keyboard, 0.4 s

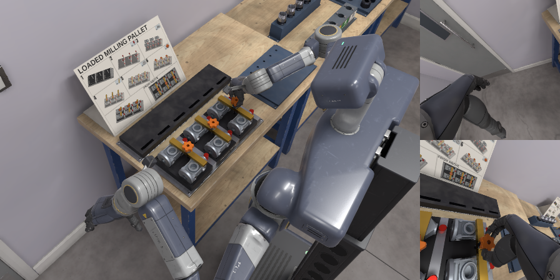R 137 1109 998, -1 100 -1, -33 0 94, 29, tips 14 24 124, 24 69 125, 6 68 125, -10 42 56, -22 41 51. L -211 943 413, 7 99 -13, 97 -10 -24, 96, tips 15 12 123, 21 -106 124, 4 -106 125, -13 -107 122, -28 -104 102. Base. Camera 1215, 3 81 59, 100 -3 0

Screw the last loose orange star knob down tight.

R> r1 s1 e15 x15 thumb 1 0 1 little 0 1 0 L> a1
